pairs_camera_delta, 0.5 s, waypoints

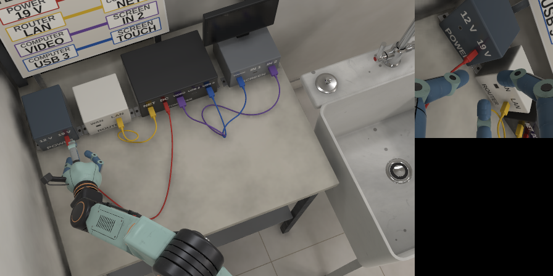R -344 43 1416, -32 -55 77, 71 -68 -19, 38, tips 0 -28 147, 23 13 147, -23 13 147. Base. Camera 1454, 1 -36 -93

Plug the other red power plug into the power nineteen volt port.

position x=+87 y=+44 z=-62 rotation rx=-0.2 ry=+0.2 rz=+0.1 grip=+104 thumb thumb_x=+0 thumb_y=-51 thumb_z=+0 index index_x=+48 index_y=+28 index_z=+0 middle middle_x=-48 middle_y=+28 middle_z=+0 | base forward=+0 left=+0 turn_left=+0.0
